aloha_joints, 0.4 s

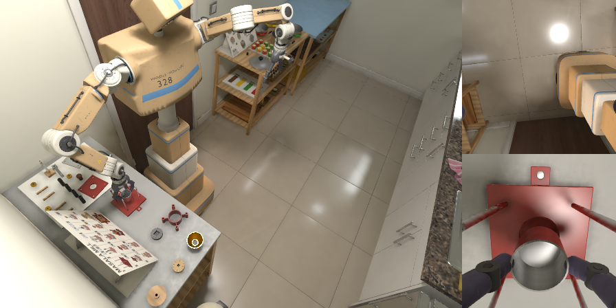R joints 58 71 -126 107 -26 -25 20, 157 -441 87, -1 0 -100, -6 100 0, 44, tips 0 -30 146, 0 30 146. L joints 126 -13 104 91 84 35 -76, 385 414 504, 0 0 -100, 0 -100 0, 126, tips 0 75 146, 0 -74 147. Torso joints 743. Base. Camera 874 -670 1305, -32 52 -79, 77 63 10
[2.197, -0.222, 1.823, 1.592, 1.461, 0.605, -1.326, 1.00, 0.000, 0.075, 0.146, 0.000, -0.074, 0.147, 1.011, 1.241, -2.198, 1.867, -0.452, -0.439, 0.354, 0.35, 0.000, -0.030, 0.146, 0.000, 0.030, 0.146, 0.743, 0.000, 0.000, 0.000]

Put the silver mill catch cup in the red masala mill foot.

[2.194, -0.223, 1.824, 1.594, 1.459, 0.602, -1.328, 1.00, 0.000, 0.075, 0.146, 0.000, -0.074, 0.147, 0.871, 1.200, -2.109, 1.780, -0.391, -0.429, 0.289, 0.23, 0.000, -0.022, 0.144, 0.000, 0.017, 0.144, 0.744, 0.000, 0.000, 0.000]
